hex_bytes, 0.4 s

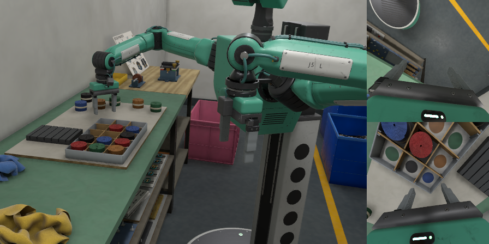R -302 500 1503, 0 100 0, -81 0 -59, 70. L 132 325 769, 0 100 0, 32 0 -95, 110. Base. Camera 594, 2 34 94, 100 -5 0

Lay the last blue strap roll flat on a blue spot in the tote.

3667DB8028008008005D0800800800800800800000800800800
